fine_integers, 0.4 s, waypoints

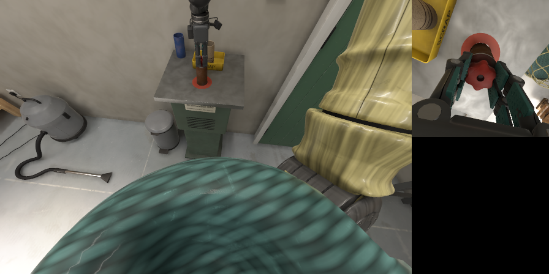R 707 -256 1006, 0 0 -100, -95 32 0, 37. Base. Head -23 60. Camera 111 -25 1411, 46 -19 -87, -39 -92 0
70678,-25554,100569,-18245,25557,-36,3731,0,0,0,-4007,10500

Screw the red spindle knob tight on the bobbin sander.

70695,-25597,100538,-17738,25905,-37,7738,2,2,0,-4008,10483
